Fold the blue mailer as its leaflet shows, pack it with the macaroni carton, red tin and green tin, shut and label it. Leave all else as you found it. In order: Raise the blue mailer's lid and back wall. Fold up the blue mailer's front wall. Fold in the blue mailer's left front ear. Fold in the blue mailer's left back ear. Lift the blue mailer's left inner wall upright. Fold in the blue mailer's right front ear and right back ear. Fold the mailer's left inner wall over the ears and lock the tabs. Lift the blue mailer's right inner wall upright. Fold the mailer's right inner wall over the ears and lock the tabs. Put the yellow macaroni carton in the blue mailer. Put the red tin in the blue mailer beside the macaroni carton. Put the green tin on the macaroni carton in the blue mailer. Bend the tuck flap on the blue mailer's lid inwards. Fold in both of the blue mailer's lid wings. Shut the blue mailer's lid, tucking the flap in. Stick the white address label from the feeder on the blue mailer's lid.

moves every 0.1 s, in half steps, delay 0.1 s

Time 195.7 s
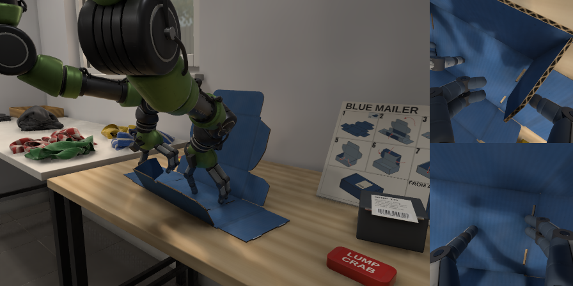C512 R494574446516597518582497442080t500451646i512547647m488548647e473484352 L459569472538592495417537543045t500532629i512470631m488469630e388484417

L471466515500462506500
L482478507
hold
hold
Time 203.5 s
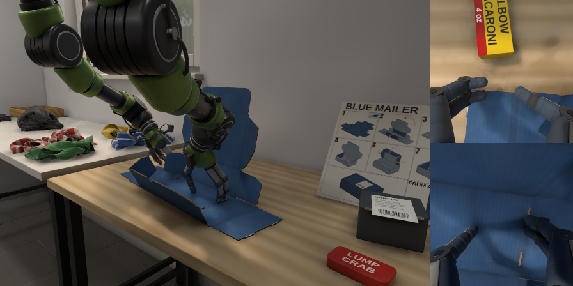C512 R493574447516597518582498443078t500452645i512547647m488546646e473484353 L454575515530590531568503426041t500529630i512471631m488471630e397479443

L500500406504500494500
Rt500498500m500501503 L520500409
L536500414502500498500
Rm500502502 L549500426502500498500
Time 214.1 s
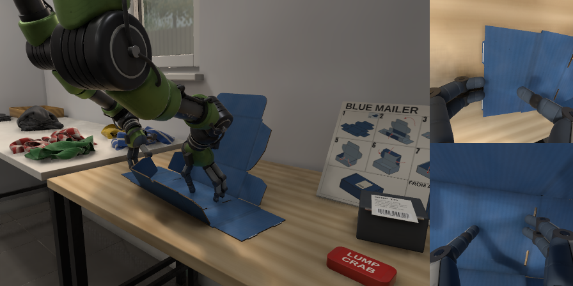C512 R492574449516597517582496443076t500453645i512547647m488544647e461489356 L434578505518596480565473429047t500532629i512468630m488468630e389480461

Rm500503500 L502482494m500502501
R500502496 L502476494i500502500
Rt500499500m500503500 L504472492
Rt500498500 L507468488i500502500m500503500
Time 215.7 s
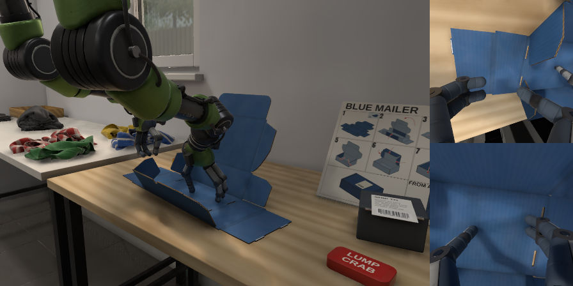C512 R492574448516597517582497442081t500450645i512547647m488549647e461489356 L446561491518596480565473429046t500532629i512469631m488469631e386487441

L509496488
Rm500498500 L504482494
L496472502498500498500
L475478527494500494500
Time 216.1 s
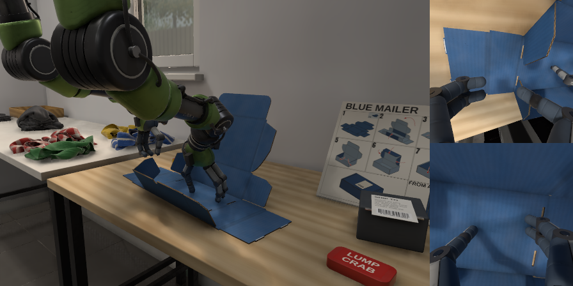C512 R492574448516597517582497442080t500450645i512547647m488549647e461489356 L448559489518596480565473429046t500532629i512469631m488469631e386487440

Rt500501500m500498500 L450496552488500489500
L433510575485500485500
Rt500501500m500498500 L426516583483500485500
L426518583483500485500
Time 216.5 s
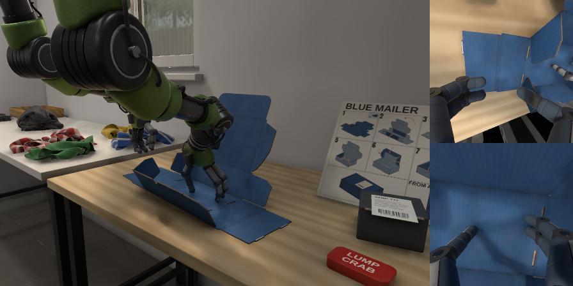C512 R492574448516597517582497442080t500450645i512547647m488548646e461489356 L440558497524593474563464431046t500532629i512469631m488469631e386486446

L435522569483500487500
L467534533488500489500
L496542498
L511534480
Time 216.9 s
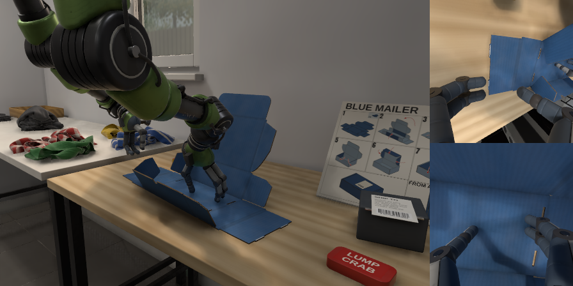C512 R492574449516597517582497443079t500451645i512547647m488548646e461489356 L431563508532588465560453435046t500532629i512469631m488469631e386478465

L511518484
hold
hold
hold
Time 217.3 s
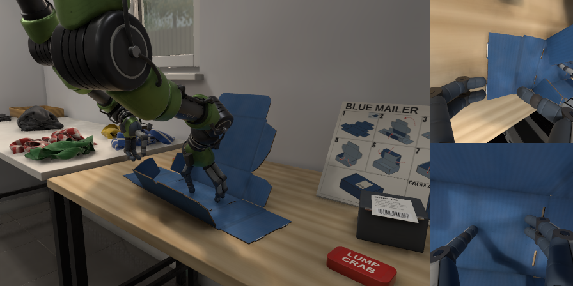C512 R492574448516597517582497443079t500451645i512547647m488547646e461489356 L433566505532588465559453435046t500532629i512469631m488469631e387477467

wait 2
Rm500500501 L500496496
L498496494
hold
Rt500500501
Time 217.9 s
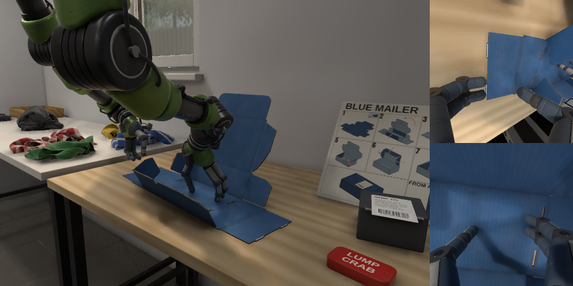C512 R492574448516597517582497443079t500451645i512547647m488547647e461489356 L433566505532588465560453435046t500532629i512469631m488469631e387477466

hold
Rm500501500
hold
Rt500499500 L500500498502500502500
R500510498 L502512496508500508500
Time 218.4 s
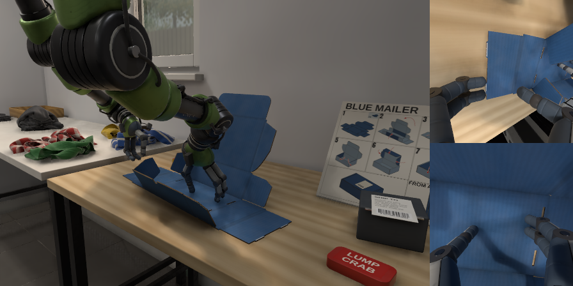C512 R492574448516597517582497443079t500451646i512547647m488547647e461489356 L433566505532588465560453435046t500532629i512469631m488469631e387477466

R500516498 L504526492515500515500
R498520498t500499499 L504538490521498519500
R498524496m500501500 L504544490523498521500
R498524498 L506548490519498517500
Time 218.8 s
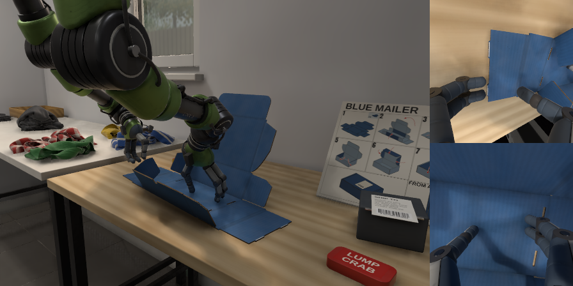C512 R492574449516597518582497443079t500452646i512547647m488548646e461489357 L433570504526592471562461432046t500532629i512469631m488469631e387479462

R496524498 L510548490
Rt500497501 L513536487506500504500
Rm500499501 L515518487
R498522496 L517504485
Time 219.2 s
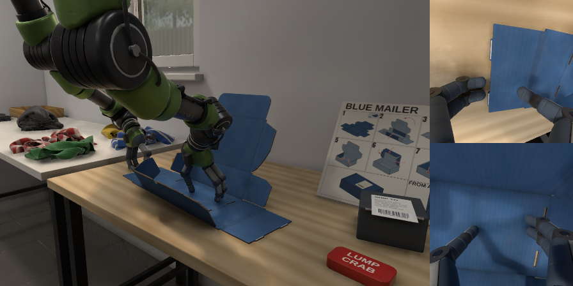C512 R492575449516597518582497443078t500453645i512547647m488550645e462489357 L434577503519596479565472430046t500532629i512469631m488469631e389480460

Rt500495501m500497502 L519502479
Rt500494501 L515502483
Rm500496502 L511502484
Rt500493501 L509498488
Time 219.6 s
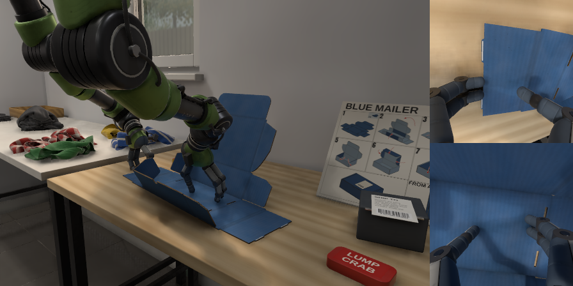C512 R492574449515597518582498443078t500454645i512547647m488550646e462489357 L436578501518596480565473429048t500532629i512467630m488467630e389481457

Rt500492501m500495502 L507494488i500504500m500505500
Rt500491501m500494502 L506490490i500505500m500507500
L506486490i500507499m500508499
Rt500490501m500494502 L507480488i500509499m500510498
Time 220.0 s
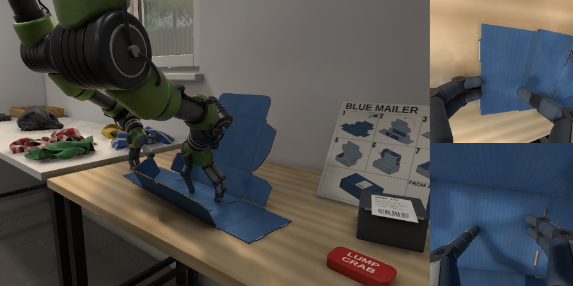C512 R492574449515597518582497443078t500454646i512547647m488550646e461489357 L437577501518596481566473429051t500532629i512464632m488463632e389482456

Rt500490500m500494502 L507474488i500510498m500511498
Rt500489500m500493501 L511468484i500511498m500512497
L515464481i500512497m500513497
L519460475i500512497m500514497
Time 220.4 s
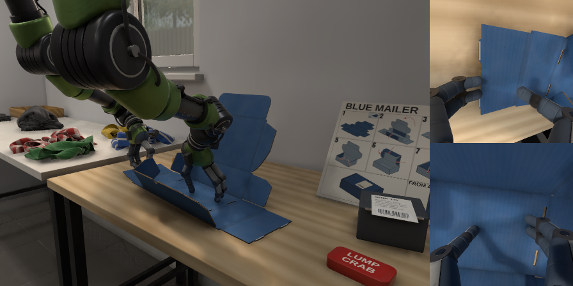C512 R492574449516597518582497443078t500453646i512547647m488549647e461489357 L437573500518596481566473429051t500532629i512464632m488464632e388483453

Rt500488499m500493501 L526458467i500513497m500514496
L532460461i500513497m500515496
Rt500488499m500492501 L536466456i500513497m500515497
L540476452
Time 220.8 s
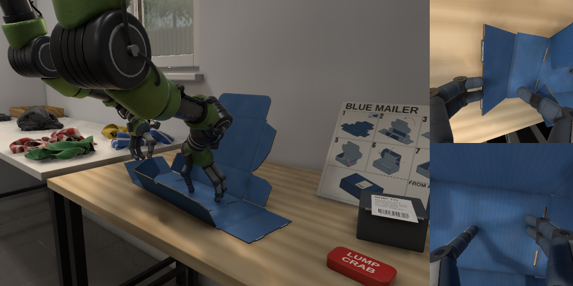C512 R492574449516597518582497442081t500451646i512547647m488550647e462489357 L439565498518597481566474429047t500532629i512468629m488467629e386485446

L542484452i500507501
Rm500492501 L540490454i500501503m500503502
Rt500493500 L536496458i500497504m500498504
Rt500495500 L530500465i500493504m500495504
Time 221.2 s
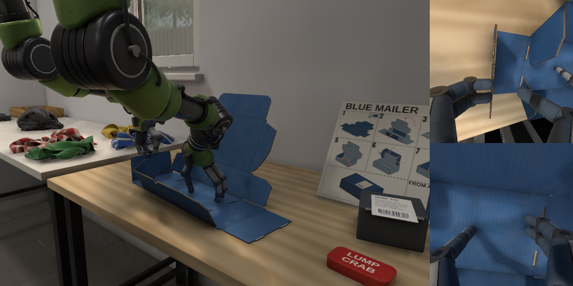C512 R492574449516597518582497442083t500448645i512547647m488548646e462489357 L445560491518596481566474429035t500532629i512480626m488480626e386487441

L525502471i500492504m500493504
Rt500496500 L517504481i500490504m500492504
Rt500497500 L511504486i500490504m500492504
L504492494i500490504m500492504
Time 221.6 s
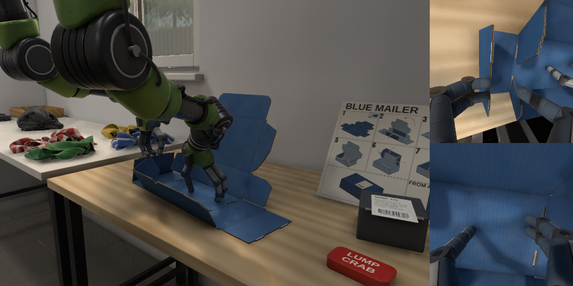C512 R492574449516597518582497442083t500448645i512547647m488548646e462489357 L450559486518596480565473429039t500532629i512476629m488476629e386488438

Rt500498500m500493502 L496480502i500490503m500492503
L475484525492500494500i500491503m500492503
Rt500498500 L452496552486500489500i500494501m500495501
Rt500498501 L433508573483498485500i500501499m500498500
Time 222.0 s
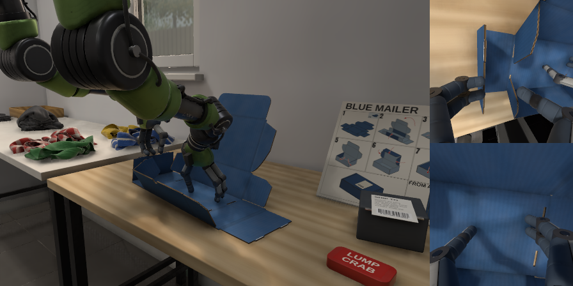C512 R492574449516597517582497442082t500448645i512547647m488549646e461489357 L451558485519596480565473429047t500532629i512467632m488468632e385488438

Rt500499501 L426516581483498485500i500504498m500500499
Rm500491502 L426520583483500483500m500502498
Rt500499500m500491501 L435524575485500485500m500503498
Rm500490501 L464536540488500489500m500503499
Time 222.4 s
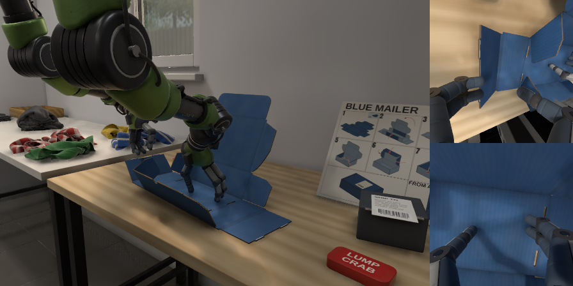C512 R492574449516597517582497442082t500450646i512547647m488550647e461489357 L439559498528591470563460433048t500532629i512468631m488466632e386484450

L496544504
Rt500500501 L513538485
Rm500489501
hold
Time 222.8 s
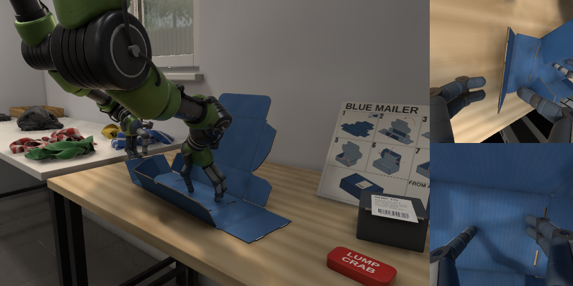C512 R492574449516597517582497442082t500450645i512547647m488550647e461489357 L435564502532588466560453436046t500532629i512468631m488469631e386480461

Rm500488501 L502502498500500500500
Rt500501501
hold
Rm500488501
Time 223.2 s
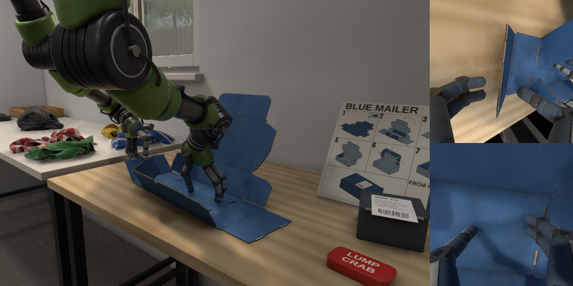C512 R492574449516597517582497442082t500449645i512547647m488549647e461489357 L436566501532588466560453435046t500532629i512468631m488469631e387480461

hold
Rt500502501m500487501
L502502502
Rt500502500 L502502504
Rm500486501
Rt500503500
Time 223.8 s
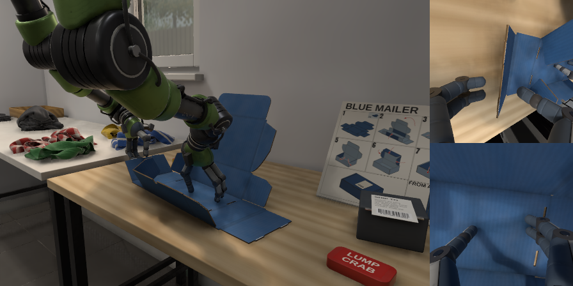C512 R492574449516597517582497442082t500450645i512547647m488550647e461489357 L436566501532588466560453436046t500532629i512468631m488469631e387480462

hold
hold
Rm500485501 L506508492t500495500i500505500m500505500
Rt500504501 L513514487
Rm500484500 L517520481t500495500i500505500m500505500
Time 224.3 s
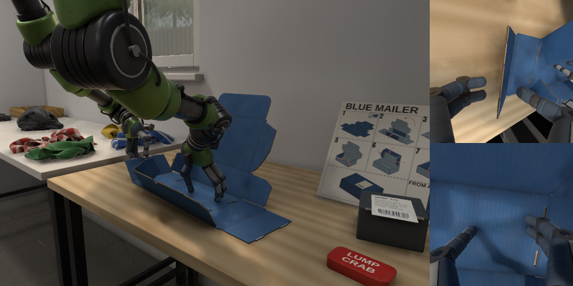C512 R492574449516597517582497442082t500450645i512547647m488550647e461489357 L436567501532588466560453436042t500530629i512471631m488471631e387479462

L517522483t500495500i500505500m500505500
L513516487t500495500i500505500m500505500
Rt500505501 Lt500495500i500505500m500505500
Rm500483501 Lt500495500i500505500m500505500
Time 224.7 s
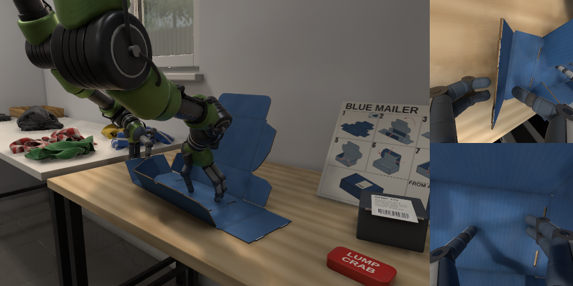C512 R492574449516597517582497442082t500450645i512547647m488549646e461489357 L439570498532588466560453435030t500524629i512477631m488477631e388479462

Rt500505502 Lt500495500i500505500m500505500
Rt500506502 Lt500495500i500505500m500505500
Lt500495500i500505500m500505500
Rm500483500 Lt500495500i500505500m500505500
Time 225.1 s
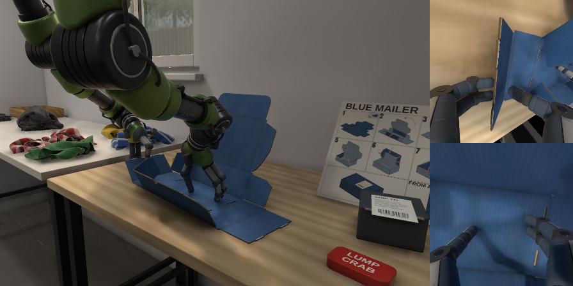C512 R492574449516597518582497443081t500450646i512547647m488549647e461489357 L439570498532588466560453436018t500518629i512482631m488483631e388479462

Rm500482500 Lt500495500i500505500m500505500
Lt500495500i500505500m500505500
Rt500506500 Lt500495500i500505500m500505500
Lt500495500i500505500m500505500
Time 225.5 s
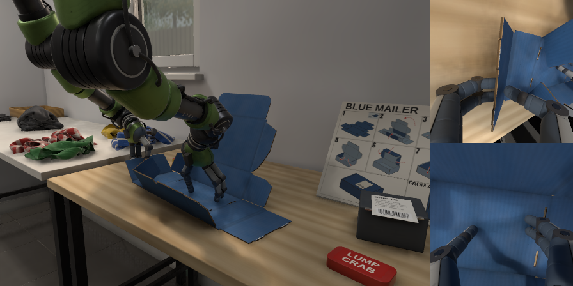C512 R492574449515597518582498443081t500450646i512547647m488549646e461489357 L439570498532588466560453436006t500512629i512488631m488488631e388479462

Lt500495500i500505500m500505500
Lt500496500i500505500m500501500
L506492496504500504500t500499499i500501499m500501499
Rm500482500 L515474487514500511500t500496496i500503497m500504497
